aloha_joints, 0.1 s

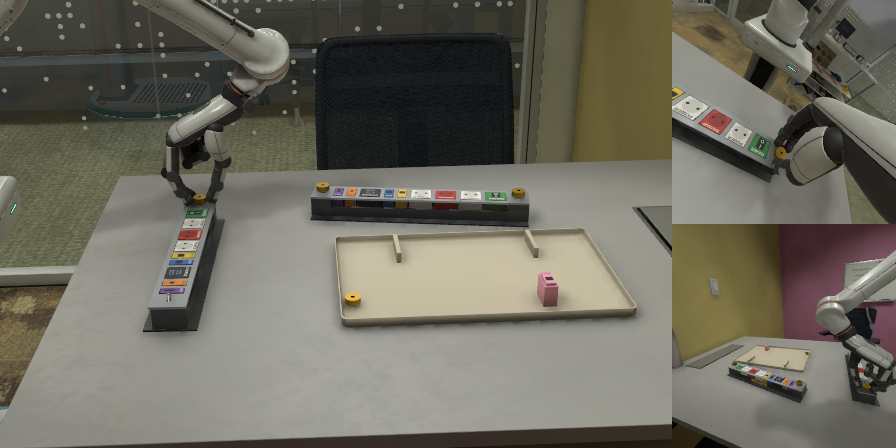R joints -13 41 85 -23 110 162, 526 134 67, -1 -1 -100, -99 14 1, 20, tips 21 45 176, 34 87 178, 9 87 177, -14 61 80, -31 59 72. Torso joints 451. Base. Camera 624 -1525 741, 9 91 -41, 99 -11 -2
[-0.225, 0.712, 1.478, -0.404, 1.915, 2.829, 0.15, 0.021, 0.045, 0.176, 0.034, 0.087, 0.178, 0.009, 0.087, 0.177, -0.014, 0.061, 0.080, -0.031, 0.059, 0.072, 0.451, 0.000, 0.000, 0.000]

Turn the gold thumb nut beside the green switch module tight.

[-0.289, 0.715, 1.471, -0.558, 1.950, 2.620, 0.19, 0.021, 0.043, 0.176, 0.034, 0.089, 0.178, 0.009, 0.089, 0.177, -0.014, 0.061, 0.080, -0.030, 0.059, 0.072, 0.451, 0.000, 0.000, 0.000]
